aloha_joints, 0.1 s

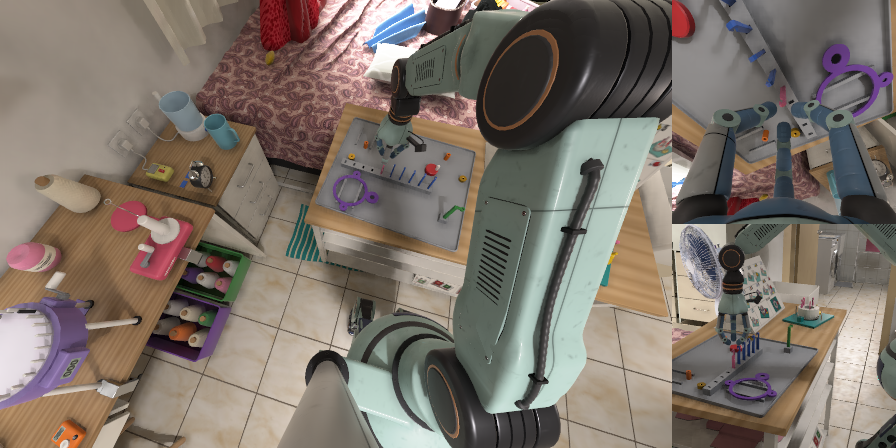R joints -20 36 88 -3 49 -93, 511 190 123, 0 0 -100, -42 91 0, 20, tips 0 -18 147, 15 9 146, -15 9 147. Torso joints 280. Base. Camera 26 225 704, 35 10 -93, 26 -96 0
[-0.347, 0.626, 1.539, -0.058, 0.855, -1.622, 0.14, 0.000, -0.018, 0.147, 0.015, 0.009, 0.146, -0.015, 0.009, 0.147, 0.280, 0.000, 0.000, 0.000]

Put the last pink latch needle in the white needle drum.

[-0.346, 0.634, 1.544, -0.053, 0.836, -1.626, 0.14, 0.000, -0.018, 0.147, 0.015, 0.009, 0.146, -0.016, 0.009, 0.147, 0.280, 0.000, 0.000, 0.000]
